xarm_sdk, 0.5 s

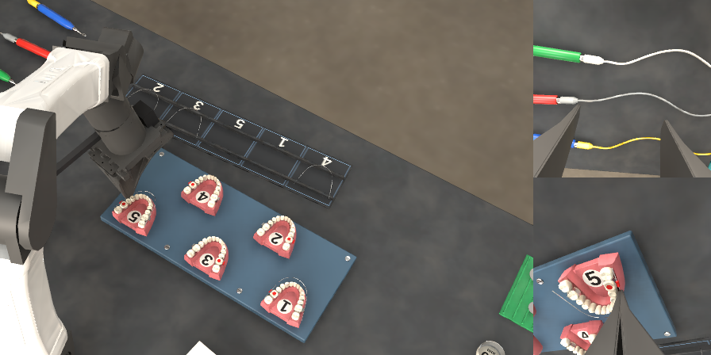R 334 -174 42, 16 -19 -97, 13 98 -17, 0. L 399 293 113, -2 -1 -100, -1 100 -1, 75. Camera 19 -637 931, 44 31 -84, 62 -79 4
right.set_servo_cartesian([334.5, -173.5, 41.7, -169.9, 10.2, 174.4])
right.set_gripper_position(0)
left.set_servo_cartesian([399.2, 292.8, 112.7, -179.5, -1.2, -179.6])
left.set_gripper_position(850)

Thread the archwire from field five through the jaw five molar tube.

right.set_servo_cartesian([336.8, -167.3, 41.0, -171.5, 10.6, 174.2])
right.set_gripper_position(172)
left.set_servo_cartesian([399.2, 292.7, 112.6, -179.5, -1.2, -179.6])
